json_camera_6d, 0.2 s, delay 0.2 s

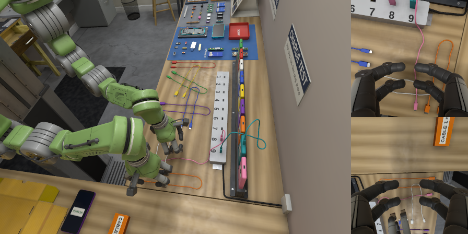R -73 192 631, 13 61 78, -97 -6 22, 35, tips 18 -26 131, 18 26 130, -18 26 130, -18 -26 130. L 8 104 774, 38 58 73, -5 79 -61, 15, tips 18 16 130, 18 -15 131, -18 -15 131, -18 16 131. Base. Camera 756, -14 -61 -78
{"right": {"position": [-0.073, 0.192, 0.631], "rotation": [-0.181, 0.793, -0.581, -0.974, -0.063, 0.216], "gripper": 0.035, "thumb": [0.018, -0.026, 0.131], "index": [0.018, 0.026, 0.130], "middle": [-0.018, 0.026, 0.130], "ring": [-0.018, -0.026, 0.130]}, "left": {"position": [0.008, 0.104, 0.774], "rotation": [0.925, -0.195, -0.326, -0.046, 0.794, -0.606], "gripper": 0.015, "thumb": [0.018, 0.016, 0.130], "index": [0.018, -0.015, 0.131], "middle": [-0.018, -0.015, 0.131], "ring": [-0.018, 0.016, 0.131]}, "base": [0.000, 0.000, 0.000]}

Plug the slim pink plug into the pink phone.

{"right": {"position": [-0.073, 0.191, 0.631], "rotation": [-0.181, 0.792, -0.583, -0.974, -0.063, 0.216], "gripper": 0.036, "thumb": [0.018, -0.026, 0.131], "index": [0.018, 0.026, 0.131], "middle": [-0.018, 0.026, 0.130], "ring": [-0.018, -0.026, 0.130]}, "left": {"position": [0.008, 0.104, 0.774], "rotation": [0.925, -0.195, -0.325, -0.046, 0.793, -0.607], "gripper": 0.015, "thumb": [0.018, 0.016, 0.130], "index": [0.018, -0.016, 0.130], "middle": [-0.018, -0.015, 0.131], "ring": [-0.018, 0.017, 0.131]}, "base": [0.000, -0.024, 0.000]}
